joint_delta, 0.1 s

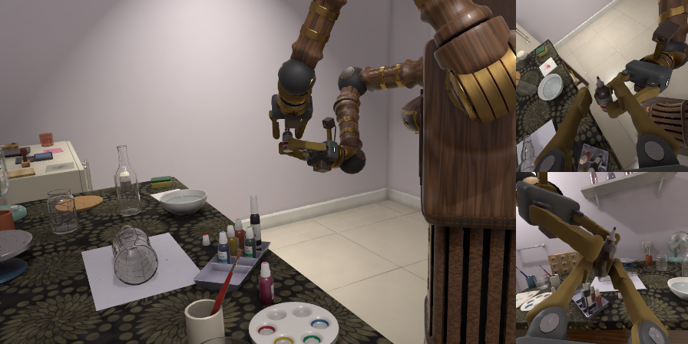R joints 89 28 46 120 113 -74 -17, 437 11 205, 61 72 32, 78 -49 -39, 22. L joints 153 -7 12 124 -79 39 32, 439 9 242, 31 -70 -64, -93 -36 -6, 36. Torso joints 338. Camera 148 1036 418, 33 -91 -25, -94 -33 -6

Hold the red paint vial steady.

R501501498500499501499495 L536512460496383502604500
